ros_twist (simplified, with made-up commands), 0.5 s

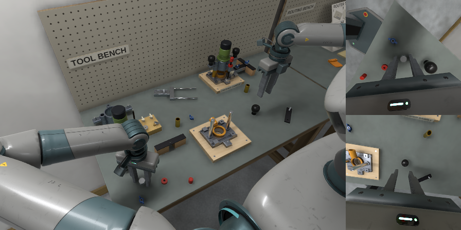R 493 -393 149, 0 0 -100, 0 -100 0, 37. L 440 211 17, 0 0 -100, 71 70 0, 39. Base. Camera 38 309 761, 61 -34 -71, -49 -87 0

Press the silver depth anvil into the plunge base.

right_twist: {linear: {x: 0.000, y: 0.000, z: 0.000}, angular: {x: 0.00, y: 0.00, z: 0.00}}
right_gripper: {position: 0.038}
left_twist: {linear: {x: -0.001, y: 0.000, z: -0.002}, angular: {x: 0.00, y: 0.00, z: 0.02}}
left_gripper: {position: 0.000}
cmd_vel: {linear: {x: 0.000, y: 0.000}, angular: {z: 0.000}}
